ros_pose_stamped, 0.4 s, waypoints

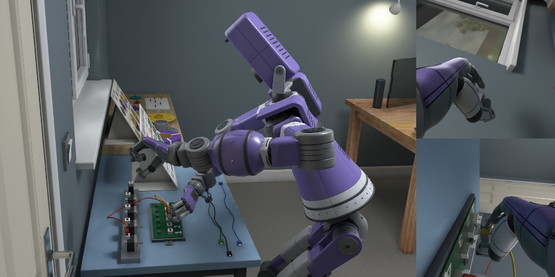R 441 177 48, 73 46 -50, -44 88 16, 5, tips 19 32 107, 18 59 108, 6 45 62, -10 43 55. L 468 425 335, 76 20 -62, -59 62 -52, 14, tips 17 -27 106, 17 -67 108, 6 -44 74, -10 -40 66. Base. Camera 0 1576 843, 20 -92 -32, -97 -22 3
right_pose: {position: {x: 0.4408, y: 0.1771, z: 0.0475}, orientation: {x: -0.161, y: 0.850, z: 0.183, w: 0.466}}
right_gripper: {position: 0.0048}
right_thumb: {thumb_x: 0.0187, thumb_y: 0.0325, thumb_z: 0.1068}
right_index: {index_x: 0.0183, index_y: 0.0591, index_z: 0.1083}
right_middle: {middle_x: 0.0064, middle_y: 0.0454, middle_z: 0.0624}
right_ring: {ring_x: -0.0100, ring_y: 0.0435, ring_z: 0.0555}
left_pose: {position: {x: 0.4678, y: 0.4248, z: 0.3347}, orientation: {x: -0.424, y: 0.794, z: -0.102, w: 0.423}}
left_gripper: {position: 0.0139}
left_thumb: {thumb_x: 0.0173, thumb_y: -0.0266, thumb_z: 0.1062}
left_index: {index_x: 0.0172, index_y: -0.0673, index_z: 0.1076}
left_middle: {middle_x: 0.0063, middle_y: -0.0438, middle_z: 0.0740}
left_ring: {ring_x: -0.0097, ring_y: -0.0401, ring_z: 0.0663}
base: {forward: 0.0000, left: 0.0000, turn_left: 0.000}

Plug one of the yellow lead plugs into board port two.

right_pose: {position: {x: 0.4441, y: 0.1790, z: 0.0467}, orientation: {x: -0.160, y: 0.851, z: 0.183, w: 0.465}}
right_gripper: {position: 0.0000}
right_thumb: {thumb_x: 0.0183, thumb_y: 0.0416, thumb_z: 0.1025}
right_index: {index_x: 0.0204, index_y: 0.0482, index_z: 0.1023}
right_middle: {middle_x: 0.0064, middle_y: 0.0446, middle_z: 0.0632}
right_ring: {ring_x: -0.0100, ring_y: 0.0435, ring_z: 0.0554}
left_pose: {position: {x: 0.4673, y: 0.4250, z: 0.3352}, orientation: {x: -0.419, y: 0.799, z: -0.105, w: 0.419}}
left_gripper: {position: 0.0142}
left_thumb: {thumb_x: 0.0172, thumb_y: -0.0268, thumb_z: 0.1061}
left_index: {index_x: 0.0170, index_y: -0.0663, index_z: 0.1076}
left_middle: {middle_x: 0.0063, middle_y: -0.0440, middle_z: 0.0741}
left_ring: {ring_x: -0.0099, ring_y: -0.0399, ring_z: 0.0654}
